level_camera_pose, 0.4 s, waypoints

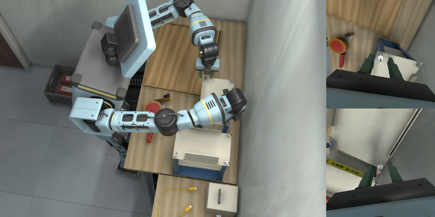R 282 1493 712, 0 100 0, 84 0 53, 42. L 186 1492 963, 1 100 0, 99 -1 -10, 42. Base. Camera 1778, -2 89 46, 100 2 0
R570873428500600500584500553042 L547873491501600500599499490042 B500500500

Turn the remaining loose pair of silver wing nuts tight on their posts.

R570876428500600500585500553002 L547876491501600500600499494000
